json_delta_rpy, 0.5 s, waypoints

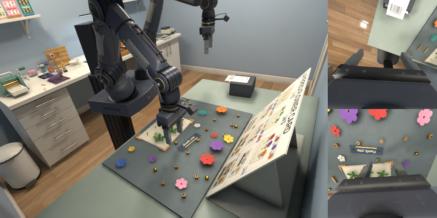R 445 -406 73, -1 0 -100, -28 -96 0, 61. L 469 162 228, 0 0 -100, 0 -100 0, 110. Base. Camera 653 -888 522, -37 76 -53, 92 36 -13

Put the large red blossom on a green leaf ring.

{"right": {"position": {"x": 103.4, "y": -33.7, "z": -10.5}, "rotation": {"roll": -0.1, "pitch": -0.2, "yaw": 0.5}}, "left": {"position": {"x": -0.3, "y": 0.8, "z": -0.3}, "rotation": {"roll": -0.1, "pitch": -0.2, "yaw": 0.0}}, "base": {"forward": 0.2, "left": -0.2, "turn_left": 0.0}}
